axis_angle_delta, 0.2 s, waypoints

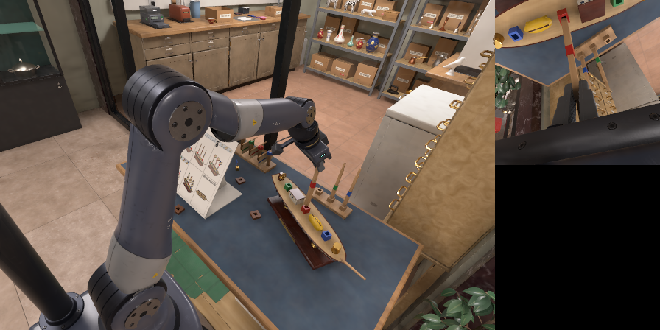R 620 -59 1044, 50 -20 -84, 38 93 0, 8. Base. Camera 18 -305 1506, 59 52 -62, 70 -71 8

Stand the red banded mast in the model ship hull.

position: 0.1 0.0 -0.8; rotation: -0.23 0.97 0.12 0.7; gripper: 0.0
base: 0.1 -0.1 0.0
